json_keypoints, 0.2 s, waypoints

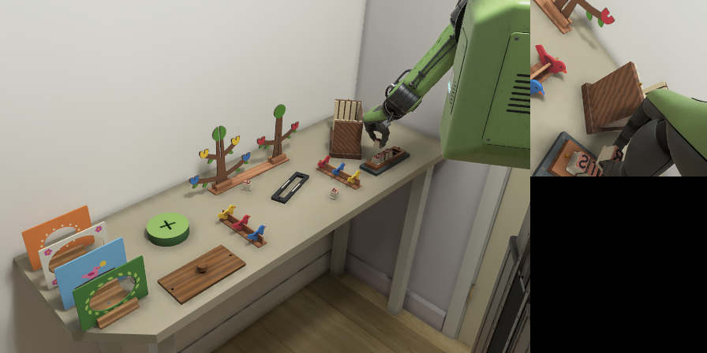R 206 -635 93, -22 -27 -94, 78 -62 -1, 7, tips 17 30 124, 15 60 126, 7 45 62, -10 43 56. Base. Camera 243 752 818, 18 -82 -54, -97 -22 2
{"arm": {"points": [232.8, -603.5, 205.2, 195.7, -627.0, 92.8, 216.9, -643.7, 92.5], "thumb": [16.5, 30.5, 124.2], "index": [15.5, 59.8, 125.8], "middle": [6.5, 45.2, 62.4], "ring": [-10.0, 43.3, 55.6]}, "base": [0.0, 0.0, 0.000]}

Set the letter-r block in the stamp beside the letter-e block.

{"arm": {"points": [206.0, -643.1, 194.2, 169.3, -669.2, 82.5, 185.3, -681.1, 81.8], "thumb": [17.4, 45.3, 120.0], "index": [17.6, 44.6, 120.6], "middle": [6.5, 45.2, 62.2], "ring": [-10.0, 42.9, 56.0]}}
